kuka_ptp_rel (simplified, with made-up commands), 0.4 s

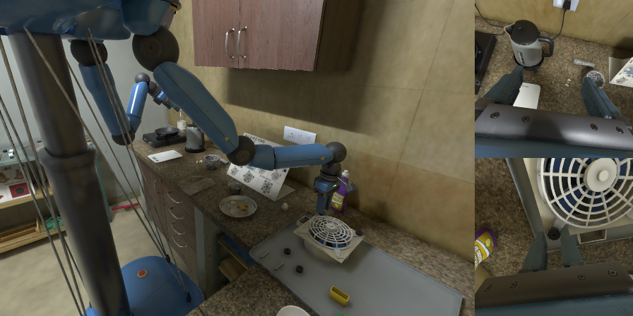R joints 45 33 61 0 -94 -122, 470 -601 840, 0 0 -100, -98 21 0, 25. L joints 28 10 134 27 -104 158, 513 338 1087, 70 -12 -71, -16 -99 0, 94. Torso joints 696. Base. Camera -283 -775 1326, 73 57 -39, 63 -78 3

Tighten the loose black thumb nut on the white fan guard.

R: PTP_REL {A1 -0.03, A2 0.11, A3 -0.60, A4 0.00, A5 0.41, A6 -41.20}
